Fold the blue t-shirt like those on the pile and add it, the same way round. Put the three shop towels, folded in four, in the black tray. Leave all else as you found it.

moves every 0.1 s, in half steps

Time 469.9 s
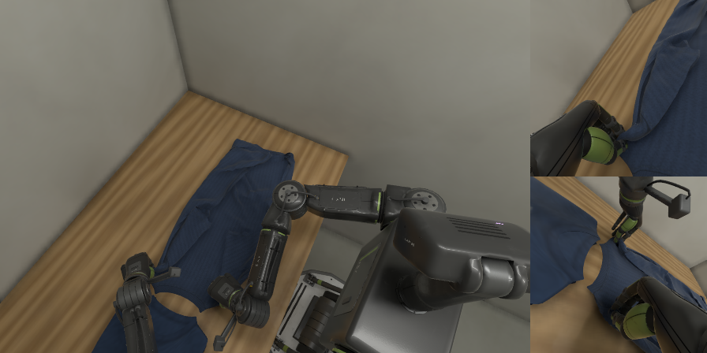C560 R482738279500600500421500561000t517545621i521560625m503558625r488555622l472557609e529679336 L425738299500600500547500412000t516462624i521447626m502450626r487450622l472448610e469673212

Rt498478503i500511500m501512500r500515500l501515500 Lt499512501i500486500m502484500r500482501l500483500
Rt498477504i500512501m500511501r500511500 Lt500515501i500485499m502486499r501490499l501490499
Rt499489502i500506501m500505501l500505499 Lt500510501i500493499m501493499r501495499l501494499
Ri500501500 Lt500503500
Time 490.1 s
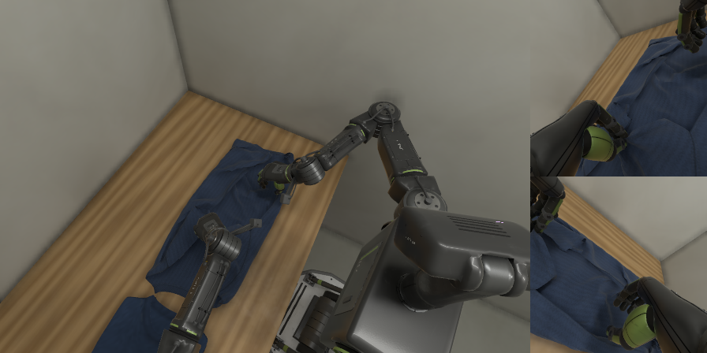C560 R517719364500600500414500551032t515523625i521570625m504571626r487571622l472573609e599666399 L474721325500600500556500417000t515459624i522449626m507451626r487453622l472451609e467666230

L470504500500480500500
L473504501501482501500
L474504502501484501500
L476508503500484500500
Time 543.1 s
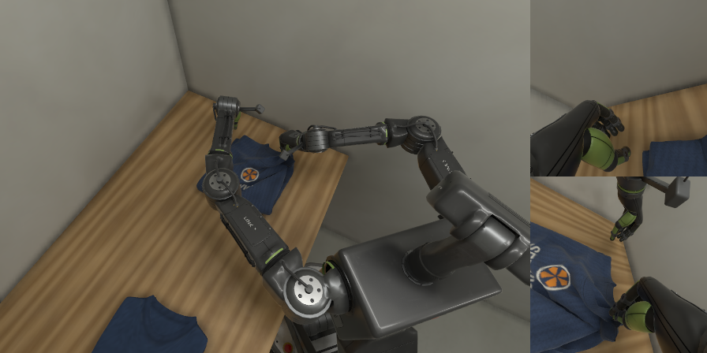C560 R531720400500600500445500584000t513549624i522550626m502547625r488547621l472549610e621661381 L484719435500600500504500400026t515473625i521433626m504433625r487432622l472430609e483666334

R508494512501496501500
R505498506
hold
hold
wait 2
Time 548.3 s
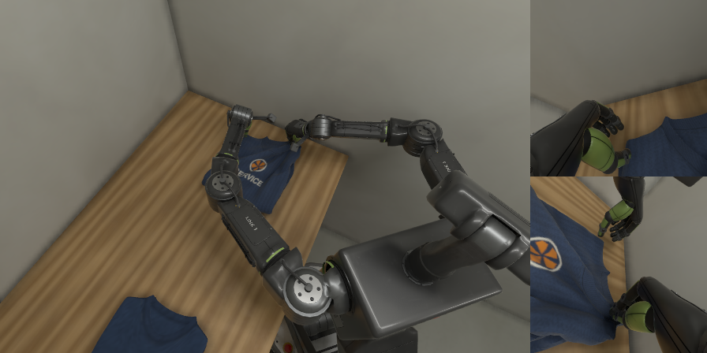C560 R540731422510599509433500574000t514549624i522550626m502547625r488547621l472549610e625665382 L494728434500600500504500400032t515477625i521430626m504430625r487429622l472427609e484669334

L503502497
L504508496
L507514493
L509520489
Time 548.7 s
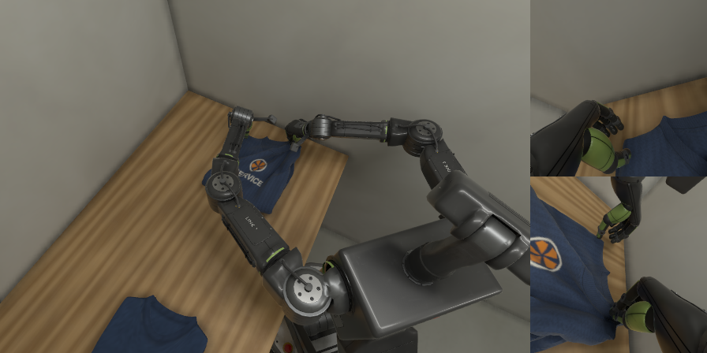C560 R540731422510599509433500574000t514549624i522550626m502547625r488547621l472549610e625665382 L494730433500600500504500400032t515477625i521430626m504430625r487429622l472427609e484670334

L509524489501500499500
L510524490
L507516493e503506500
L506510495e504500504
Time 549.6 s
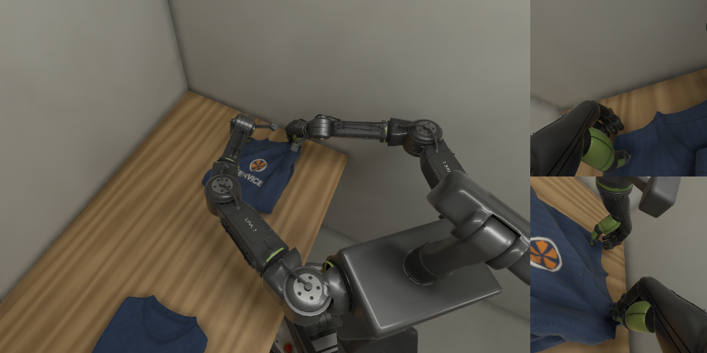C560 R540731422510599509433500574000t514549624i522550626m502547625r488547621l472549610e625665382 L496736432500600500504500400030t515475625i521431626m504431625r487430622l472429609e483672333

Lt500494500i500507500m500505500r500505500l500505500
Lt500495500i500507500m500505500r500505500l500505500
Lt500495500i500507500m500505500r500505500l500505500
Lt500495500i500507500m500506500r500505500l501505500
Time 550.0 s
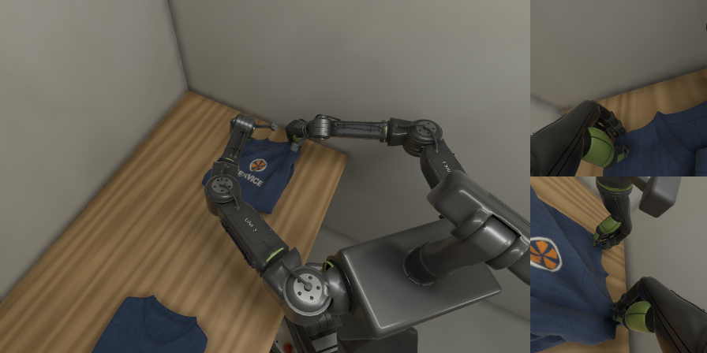C560 R540731422510599509433500574000t514549624i522550626m502547625r488547621l472549610e625665382 L496736432500600500504500400014t515468625i521441626m504438626r487438622l472436609e483672333

Lt500495500i500507500m500506500r500505500l501505500
Lt500495500i500507500m500506500r500505500l500505500
Lt500494500i500508499m500506500r500505500l500505500
Lt500494500i500507498m500506500r500505500l500505500
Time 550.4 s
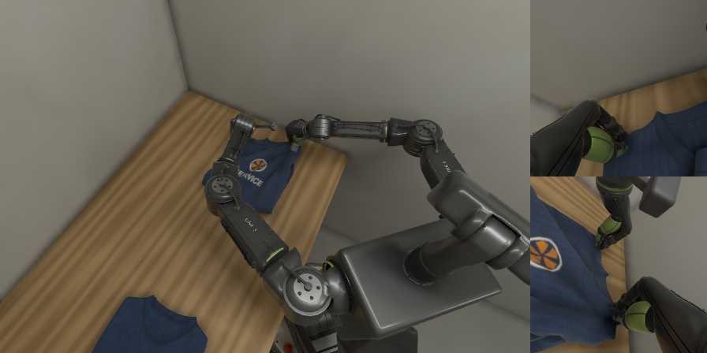C560 R540731422510599509433500574000t514549624i522550626m502547625r488547621l472549610e625665382 L496736432500600500504500400002t515463625i521448626m504445626r487444622l472442609e483672333

Lt500492499m500506499r500506500l500505500
Lt500495499m500507499r500506500l500505500
Lt501482494i499509497m500505497r500506500l500506500
Lt503471487i498514494m501508495
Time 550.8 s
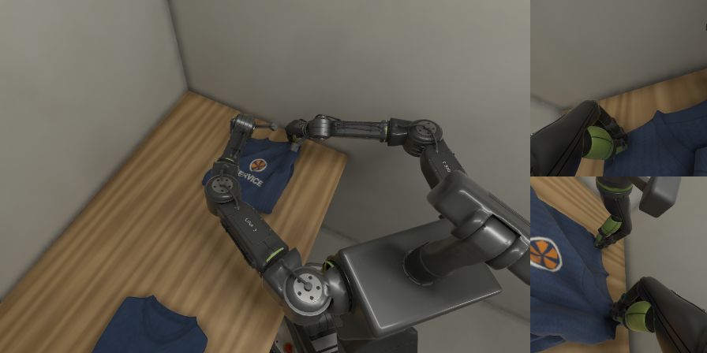C560 R540731422510599509433500574000t514549624i522550626m502547625r488547621l472549610e625665382 L496736432500600500504500400000t515461625i521452625m504449626r487451622l472449609e483672333

Lt505461479i497519490m501511493
Lt505463480m501512494
hold
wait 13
L500494500501500501500
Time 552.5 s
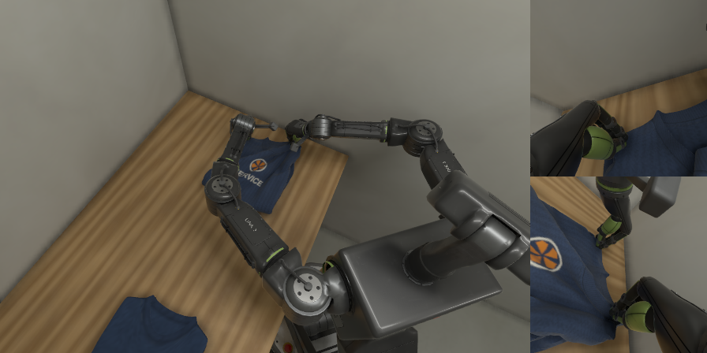C560 R540731422510599509433500574000t514549624i522550626m502547625r488547621l472549610e625665382 L496736432500600500504500400000t515458624i522452625m504448626r487453622l472452609e483672333

L499488501
R503496500 L498482504503500500500
R503496500501498499500 L497480506506502500500
R504496502 L496480507506502500500
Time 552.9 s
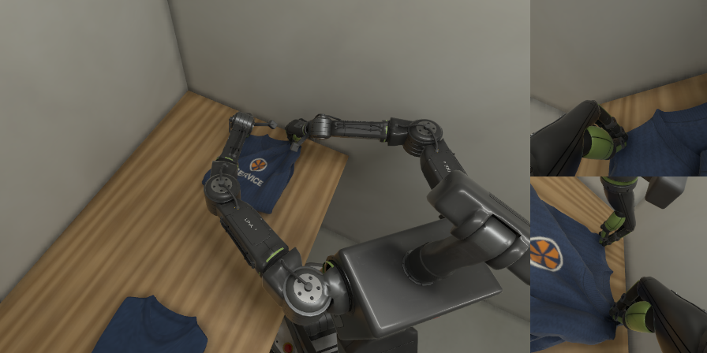C560 R540731422511599509433500574000t514549624i522550626m502547625r488547621l472549610e625665382 L495733433500600503503503400000t515458624i522452625m504448626r487453622l472452609e483672333

L494482508506502500500
R504496502 L494486511506500500500
L494490511504500502500
R504498502501500499500 L497494511506502500500
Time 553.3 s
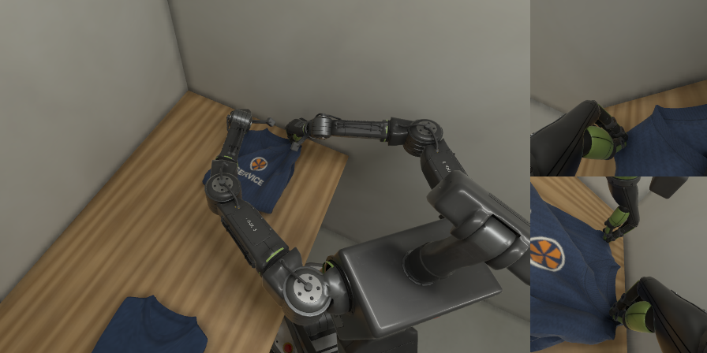C560 R540730422511599510433500574000t514549624i522550626m502547625r488547621l472549610e625665382 L493731436500600506503506400000t515458624i522452625m504448626r487453622l472452609e483671334

R504500502504500496500 L498496513506502500500
R503502503506500495500 L497498514507502502500
R503502503506500495500 L497498517507502502500
R503504503506500495500 L498502516506502500500
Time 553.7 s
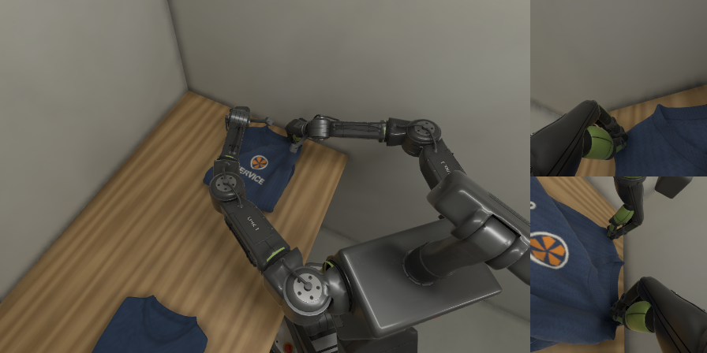C560 R541731424515598513433500574000t514549624i522550626m502547625r488547621l472549610e624665382 L492731440500599511501511401000t515458624i522452625m504447626r487453622l472452609e486673335

R503504503506500495500 L500502514506500500500
R504504502504500496500 L500502511506500500500
R504502502504500496500 L501502507
hold
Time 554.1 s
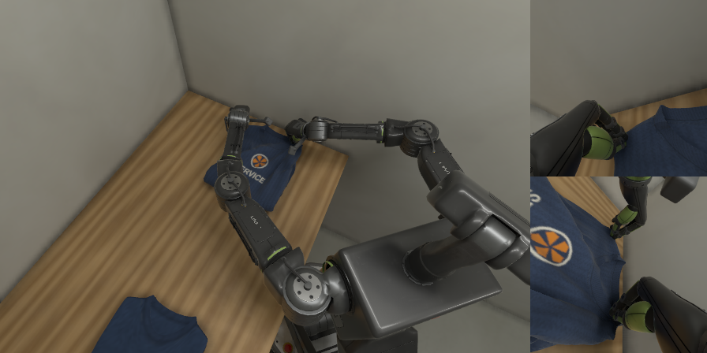C560 R541732424517597516433500574000t514549624i522550626m502546625r488547621l472549610e622665381 L492732443500599514500514401000t515458624i522452625m504447626r487453622l472452609e489674337

Ri496478489
R503498497 L501496499
hold
hold
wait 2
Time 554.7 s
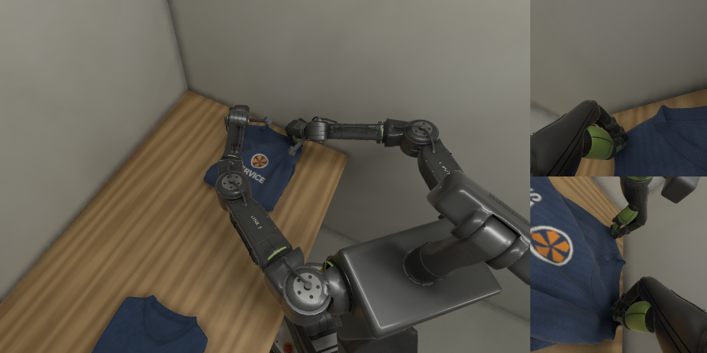C560 R541732424518597517433500574000t513549624i522550626m502546625r488547621l472549610e622665381 L492732443500599514500514401000t515458624i522452625m504447626r487453622l472452609e490675337

R501502499 L503500497
R503504497 L503502497
R503508497 L503508494
R506512497 L503510494
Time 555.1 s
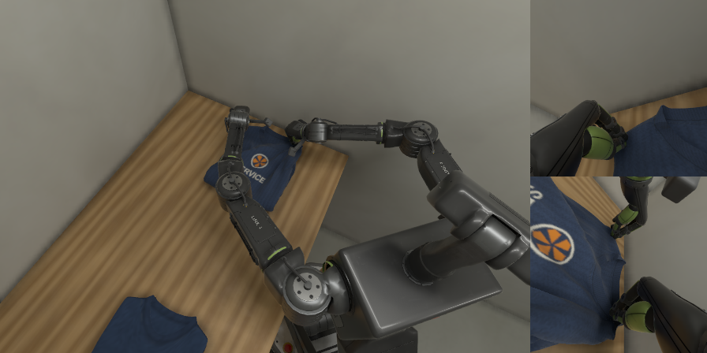C560 R541734424518597517433500574000t513549624i522550626m502547625r488547621l472549610e622666381 L492734443500599514500514401000t515458624i522452625m504447626r487453622l472452609e490675337

R506514497499502499500 L503512494
R506514497 L503512494
R503510497 L502510496
R503506497 L503506497
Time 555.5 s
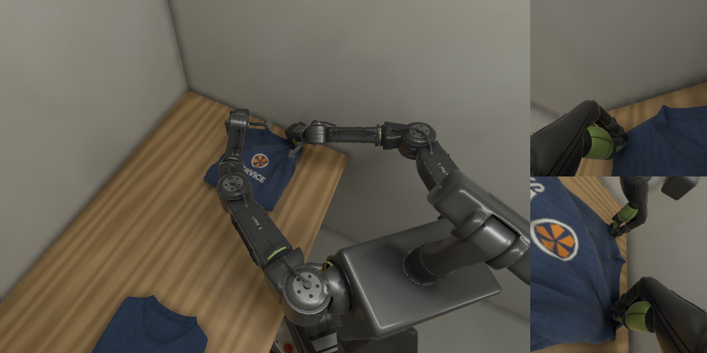C560 R542737424519597516433501574000t513549624i522550626m502547625r488547621l472549610e622668381 L492737443500599514501514401000t515458624i522452625m504447626r487453622l472452609e490677337

R503502497
L502498496501502501500
hold
hold
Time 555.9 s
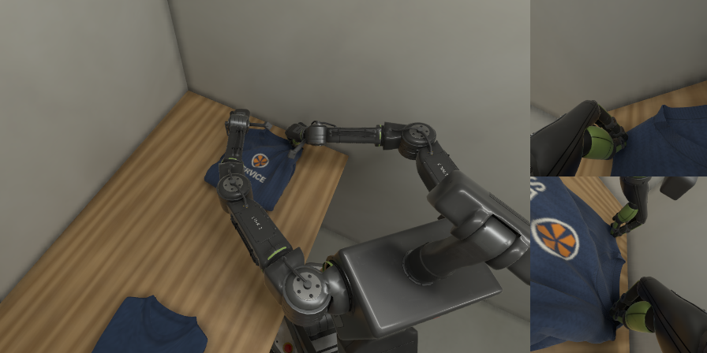C560 R542737424519597516433501574000t513549624i522550626m502547625r488547621l472549610e622668381 L492737443500599514500514401000t515458624i522452625m504447626r487453622l472452609e490677337

hold
hold
hold
L503496494
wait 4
Rt506531483i496479490m503491495 Lt505465482i497518491l500499500
Rt505520490i497487494m502497497r500504501l499505500 Lt503476488i498510495m500506495r500495500l499495501
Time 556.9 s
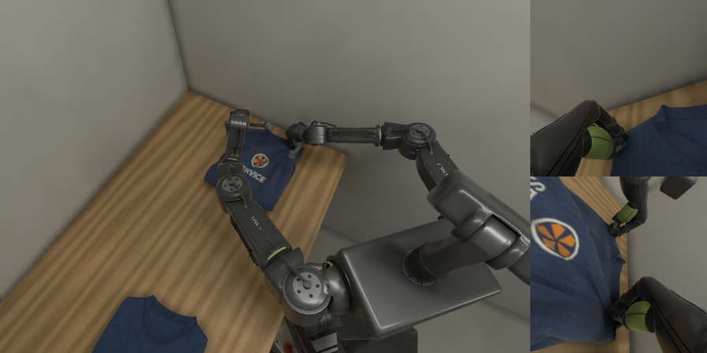C560 R542737424519597516433501574000t513549624i522550626m502547625r488547621l472549610e622668381 L492737442500599514500514401000t515458624i522452625m504447627r487453622l472452609e490677337

Rt502497499i499502499m501509500r499512501l499512501 Lt501498497i499495499m500495498r500490500l499487501
Rt502483501i500508499m501515501r499516501l500518500 Lt500515500i501484501m500490498r500479502l500483500
Rt503481501i501513499m501518500r500515499l501512500 Lt501517501i500485501m500488500r500485500
Rt501477501i500515500m502515499r501508499l501506499 Lt501516501i500484500m500489500l501492499
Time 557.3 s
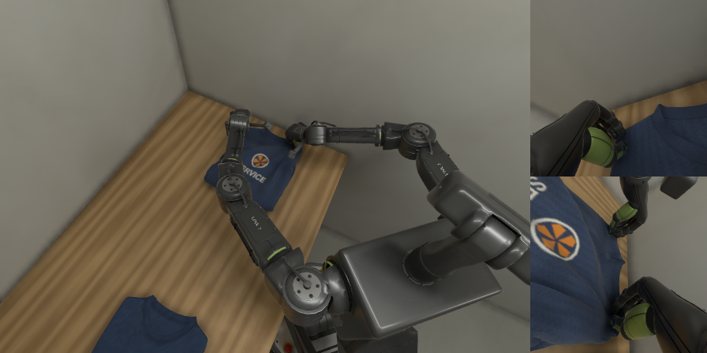C560 R542738424519597516433501574002t515540624i521557625m503559626r487561622l472563610e622668381 L492737442500599514500514401009t515464624i521442625m504439625r487437623l472436610e490677337

Rt500489500i500511499m502510499r501504499l500504499 Lt500506500
Rt499496500i500507499 Lt500501500i500498500m500499500
Ri499504500r500501500l500502500 Lt500499500i500502500m500502500
Rt500508499i499500500r500499500l500499500 Li500503500
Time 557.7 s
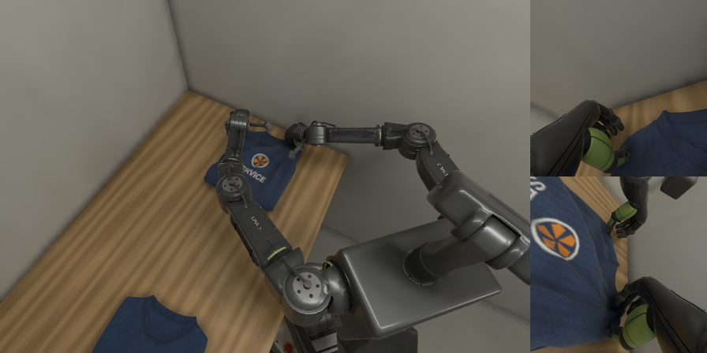C560 R542738424519597516433501574030t515526624i521571624m505572625r488567621l472569609e622668381 L492737442500599514500514401027t515473624i521432625m504432625r487433622l472431609e490677337

Rt501518496i499492499m499496499
Rt503527490i499486497m499492498
Rt503525489i499486496m500492498
Rt501512495i500492498r500499500l501499500
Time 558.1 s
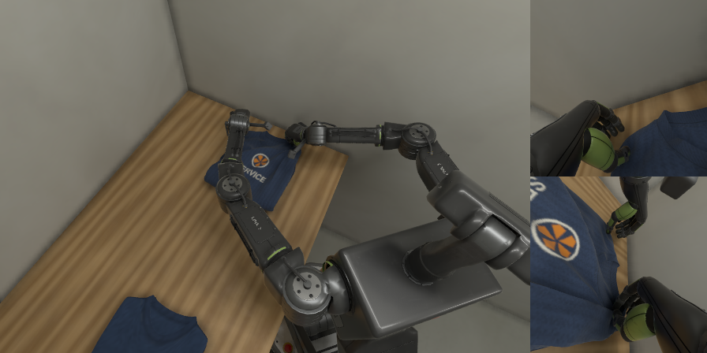C560 R542738424519597516433501574000t517551616i520559622m504565623r488566621l472567609e622668381 L492737442500599514500514401025t515473624i521434625m504433625r487433622l472431609e490677337

Rt499497503i500499501m500499501r500498500l501498500
Rt499492505i500500501m500500501r500497500l500497500
Rt499491505i500500501r500497500l500497500
Rt500492504i500501501r500497500l500497500
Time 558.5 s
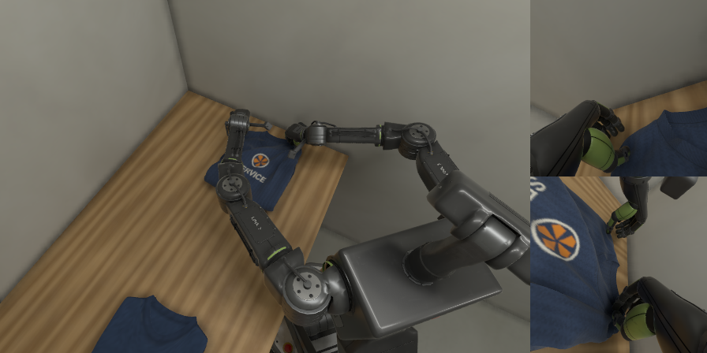C560 R542737424519597516433501574002t516546620i521560624m504565624r488563621l472564609e622668381 L492737442500599514500514401025t515473624i521434625m504433625r487433622l472431609e490677337

Rt500494503i500502501m500500501
Rt500495502r500498500l500498500
Rm500499500
Rr500498500
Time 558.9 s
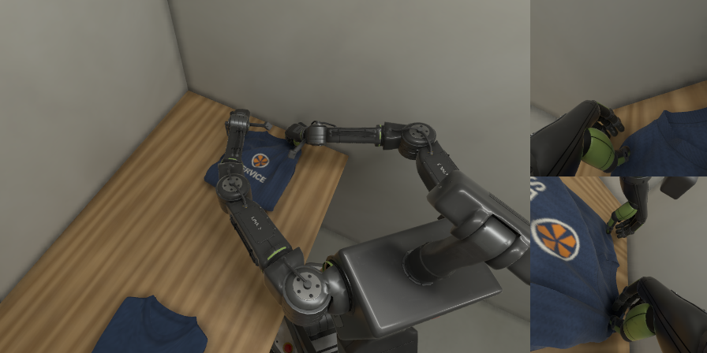C560 R542738424519597516433501574009t516539623i521561624m504565625r488560621l472562609e622668381 L492737442500599514500514401025t515473624i521434625m504434625r487433622l472431609e490677337

Rt499488501i500506501m500501500r500507500l500507500
Ri500507501m500502500
Ri500507501
R501492499500500503500t500497500m500501500 L503492497
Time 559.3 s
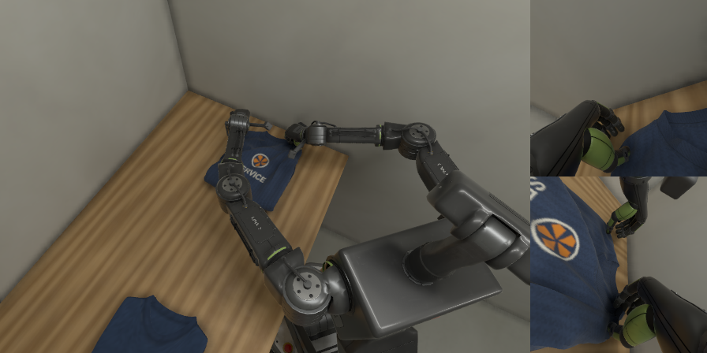C560 R542737424519597516433501574025t515528624i521568626m504567625r488567621l472569609e622668381 L492737442500599514500514401025t515473624i521434625m504434625r487433622l472431609e490677337

R503484497 L502484496
R502474496i501500500m500499500 L502472496499498499500
R500466494499500501500i500498500m500499500e504480502 L502466496497498500500
R500462494e504478502 L502462496497500500500
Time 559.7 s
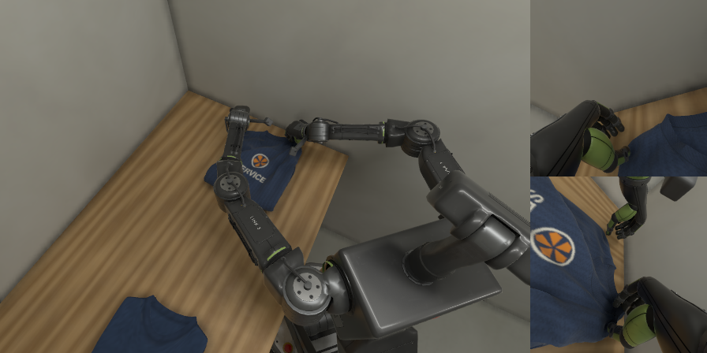C560 R542733423517597515433500574025t515527624i521568626m504567625r488567621l472569609e623666381 L492732442500599513500513401025t515473624i521434625m504434625r487433622l472431609e489675337

R502464493497500503500i500498500e507482502 L502462496497500500500
R502464493e504482502 L502462496497500500500
R503464494499500501500 L503466494497500500500
R502470496 L502470496
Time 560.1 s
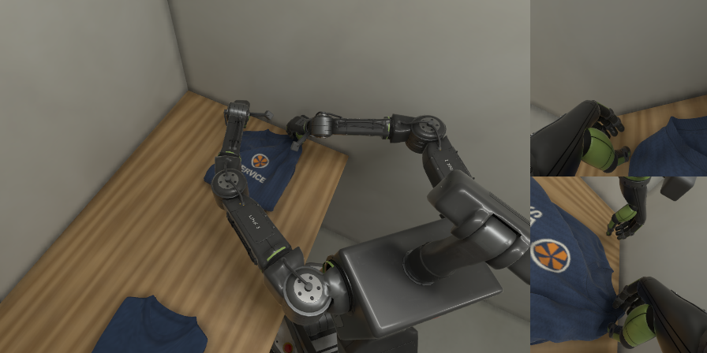C560 R542725422516598514433500574024t515527624i521566626m504566625r488567621l472569609e625661382 L492724442500599511500511401025t515473624i521434625m504434625r487433622l472431609e487671337

R500478497500500503500 L502478496497500500500
R500488497 L503486497
L504492499500500500500
R503498497
hold
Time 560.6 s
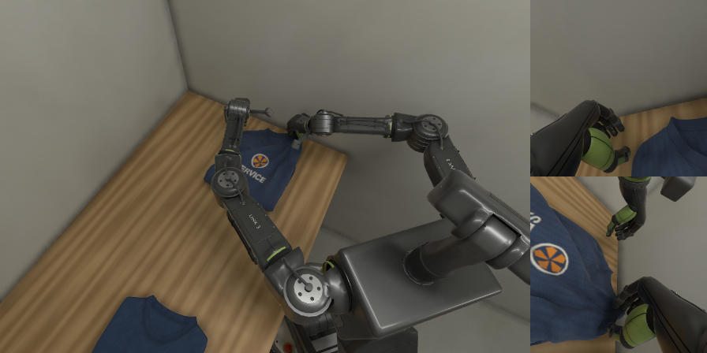C560 R542723422515598514433499574024t515527624i521566626m504566625r488567621l472569609e626660382 L492722442500599510500510401025t515473624i521434625m504434625r487433622l472431609e488669337

L502498496
Rt500495500i500505500m500505500r500505500l500505500
R501500499t500483500i500517500m500515500r500516500l500517500
R503506497t500482500i500518500m500516500r500514501l500518500
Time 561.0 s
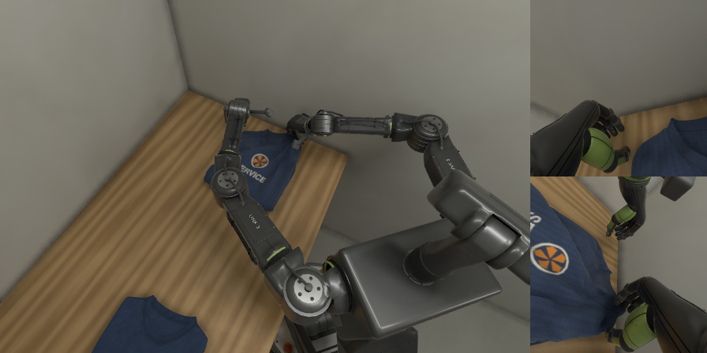C560 R542723422515598514433499574037t515521624i521573626m504573625r488574621l472576609e626660382 L492722442500599510500510401025t515473624i521434625m504434625r487433622l472431609e487669337

R506512497m500512500r500512500
R507516496
R507518496
R507518496500500497500
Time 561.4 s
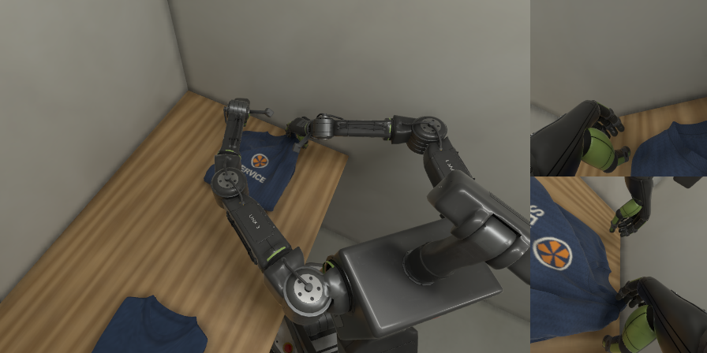C560 R543727422515598514433500574062t515508624i521585626m504585625r488586622l472588609e627662382 L492722442500599510500510401025t515473624i521434625m504434625r487433622l472431609e487669337

R507518496
R506518497
R507518496
R507518496
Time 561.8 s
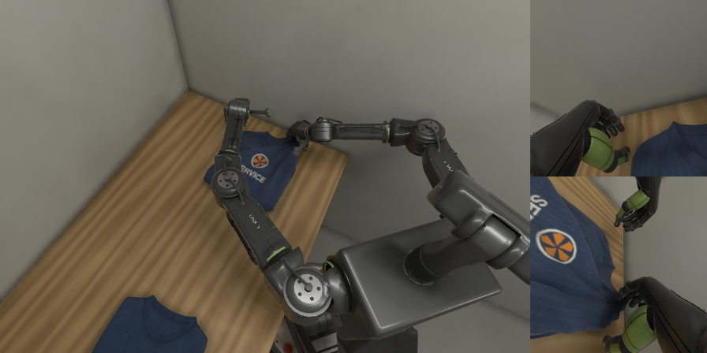C560 R544732421516598514433500574062t515508624i521585626m504585625r488586621l472588609e627665382 L492722442500599510500510401025t515473624i521434625m504434625r487433622l472431609e487669337

R506514497
R504510499
hold
hold
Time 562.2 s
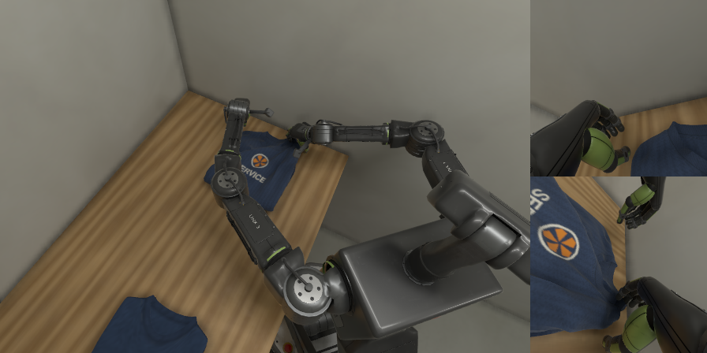C560 R544734421516598514433500574062t515508624i521585626m504585625r488586621l472588609e627666382 L492722442500599510500510401025t515473624i521434625m504434625r487433622l472431609e487669337

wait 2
Ri500494500m500514500r500512500l501507498
Rm500515500r500514499
Rm500515499r500512499l500507498
Rm500512499r500508499l499505498
